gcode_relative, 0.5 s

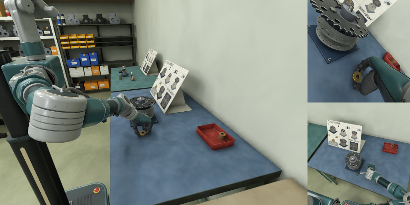R 452 -169 16, 1 0 -100, 95 31 1, 29, tips 15 26 124, 24 69 125, 6 70 124, -10 40 61, -21 40 55. Base. Camera 310 -816 480, 28 87 -41, 95 -32 -3

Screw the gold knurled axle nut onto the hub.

G91 G1 X0.9 Y2.8 Z40.8 A0.0 B0.0 C1.0 S14.0
M100 (ring) 0.1 1.0 -3.9
M100 (little) -0.5 0.0 -2.9
